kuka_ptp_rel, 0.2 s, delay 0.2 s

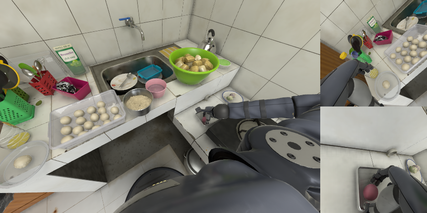R joints 72 93 -117 124 23 -55 98, 334 -461 23, -12 0 -99, 81 -58 -10, 48, tips 15 15 125, 24 78 125, 7 78 126, -9 40 66, -21 39 59. L joints 21 81 35 136 97 -109 43, 322 351 423, 0 0 -100, -100 0 0, 96, tips 15 12 123, 21 -106 124, 4 -106 125, -13 -107 122, -28 -104 102. Torso joints 511. Head -24 52. Camera 119 -31 636, 56 -25 -79, -41 -91 0

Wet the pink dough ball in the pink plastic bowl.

R: GRIP(27.8)
R: SET_thumb({thumb_x 6.0, thumb_y 12.8, thumb_z 0.1})
R: SET_index({index_x -2.9, index_y -9.3, index_z 0.8})
R: SET_middle({middle_x -3.0, middle_y -11.0, middle_z 0.0})
R: SET_ring({ring_x -1.0, ring_y -2.0, ring_z -6.0})
R: SET_little({little_x -0.2, little_y -2.1, little_z -5.0})
